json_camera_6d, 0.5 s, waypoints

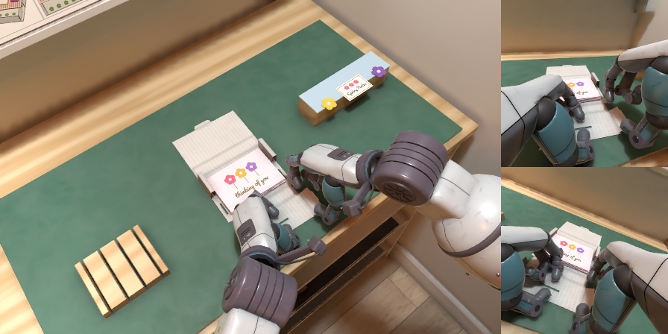R 111 61 843, -17 61 78, -54 -72 44, 28, tips 24 25 134, 24 92 137, 8 55 84. L 58 106 841, 45 12 88, 59 70 -40, 8, tips 24 -38 133, 27 -78 135, 8 -54 93. Base. Camera 1579, -2 -54 -84
{"right": {"position": [0.111, 0.061, 0.843], "rotation": [-0.821, 0.349, -0.451, -0.545, -0.715, 0.438], "gripper": 0.028, "thumb": [0.024, 0.025, 0.134], "index": [0.024, 0.092, 0.137], "middle": [0.008, 0.055, 0.084]}, "left": {"position": [0.058, 0.106, 0.841], "rotation": [0.667, -0.703, -0.245, 0.591, 0.700, -0.401], "gripper": 0.008, "thumb": [0.024, -0.038, 0.133], "index": [0.027, -0.078, 0.135], "middle": [0.008, -0.054, 0.093]}, "base": [0.000, 0.000, 0.000]}

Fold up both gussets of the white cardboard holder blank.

{"right": {"position": [0.139, 0.050, 0.865], "rotation": [-0.822, 0.349, -0.451, -0.545, -0.714, 0.440], "gripper": 0.019, "thumb": [0.024, 0.032, 0.133], "index": [0.025, 0.087, 0.135], "middle": [0.009, 0.054, 0.093]}, "left": {"position": [0.058, 0.113, 0.852], "rotation": [0.672, -0.699, -0.244, 0.591, 0.705, -0.393], "gripper": 0.013, "thumb": [0.015, -0.033, 0.134], "index": [0.026, -0.079, 0.135], "middle": [0.009, -0.054, 0.093]}, "base": [0.000, 0.000, 0.000]}
